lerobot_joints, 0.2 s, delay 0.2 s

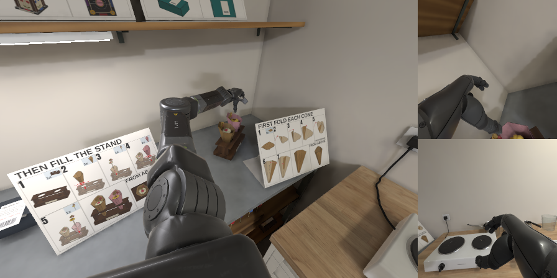R joints 85 108 -77 123 140 -25 1, 381 -336 373, 35 74 -58, 91 -10 41, 63, tips 15 8 125, 24 85 125, 6 85 125, -10 41 66, -22 39 60. L joints -45 88 38 54 61 -14 34, 398 878 239, 40 40 -83, -58 -58 -56, 90, tips 15 6 124, 24 -99 125, 6 -99 125, -10 -40 66, -21 -39 60. Torso joints 358. Base. Head 75 36. Camera 15 86 616, 20 78 -59, 97 -25 -1
{"right_j1.pos": 85.0, "right_j2.pos": 108.4, "right_j3.pos": -77.4, "right_j4.pos": 123.1, "right_j5.pos": 140.1, "right_j6.pos": -24.9, "right_j7.pos": 0.6, "right_grip.pos": 65, "right_thumb_x.pos": 15.3, "right_thumb_y.pos": 7.7, "right_thumb_z.pos": 124.7, "right_index_x.pos": 23.6, "right_index_y.pos": 85.2, "right_index_z.pos": 125.3, "right_middle_x.pos": 6.3, "right_middle_y.pos": 85.2, "right_middle_z.pos": 125.3, "right_ring_x.pos": -9.9, "right_ring_y.pos": 40.6, "right_ring_z.pos": 66.0, "right_little_x.pos": -21.7, "right_little_y.pos": 38.8, "right_little_z.pos": 59.6, "left_j1.pos": -44.7, "left_j2.pos": 87.9, "left_j3.pos": 37.6, "left_j4.pos": 54.3, "left_j5.pos": 61.1, "left_j6.pos": -14.0, "left_j7.pos": 33.7, "left_grip.pos": 94, "left_thumb_x.pos": 15.5, "left_thumb_y.pos": 6.2, "left_thumb_z.pos": 124.5, "left_index_x.pos": 23.7, "left_index_y.pos": -98.9, "left_index_z.pos": 125.1, "left_middle_x.pos": 6.3, "left_middle_y.pos": -99.3, "left_middle_z.pos": 125.2, "left_ring_x.pos": -10.0, "left_ring_y.pos": -40.2, "left_ring_z.pos": 66.4, "left_little_x.pos": -21.4, "left_little_y.pos": -38.9, "left_little_z.pos": 59.9, "t1.pos": 358.2, "forward.pos": 0.0, "left.pos": 0.0, "turn_left.pos": 0.0, "pan.pos": 75.4, "tilt.pos": 36.3}

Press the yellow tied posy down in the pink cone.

{"right_j1.pos": 85.1, "right_j2.pos": 108.5, "right_j3.pos": -77.4, "right_j4.pos": 123.1, "right_j5.pos": 140.2, "right_j6.pos": -25.0, "right_j7.pos": 0.5, "right_grip.pos": 65, "right_thumb_x.pos": 15.6, "right_thumb_y.pos": 7.4, "right_thumb_z.pos": 124.7, "right_index_x.pos": 23.6, "right_index_y.pos": 85.4, "right_index_z.pos": 125.0, "right_middle_x.pos": 6.4, "right_middle_y.pos": 85.5, "right_middle_z.pos": 125.3, "right_ring_x.pos": -10.0, "right_ring_y.pos": 40.7, "right_ring_z.pos": 66.0, "right_little_x.pos": -21.3, "right_little_y.pos": 39.1, "right_little_z.pos": 59.2, "left_j1.pos": -56.2, "left_j2.pos": 91.7, "left_j3.pos": 33.9, "left_j4.pos": 51.6, "left_j5.pos": 33.9, "left_j6.pos": -5.7, "left_j7.pos": 73.0, "left_grip.pos": 94, "left_thumb_x.pos": 15.2, "left_thumb_y.pos": 6.6, "left_thumb_z.pos": 124.5, "left_index_x.pos": 23.6, "left_index_y.pos": -98.9, "left_index_z.pos": 125.7, "left_middle_x.pos": 6.3, "left_middle_y.pos": -99.2, "left_middle_z.pos": 124.9, "left_ring_x.pos": -10.0, "left_ring_y.pos": -40.2, "left_ring_z.pos": 66.7, "left_little_x.pos": -20.7, "left_little_y.pos": -39.0, "left_little_z.pos": 59.8, "t1.pos": 358.1, "forward.pos": 0.0, "left.pos": 0.1, "turn_left.pos": 0.0, "pan.pos": 75.4, "tilt.pos": 36.3}
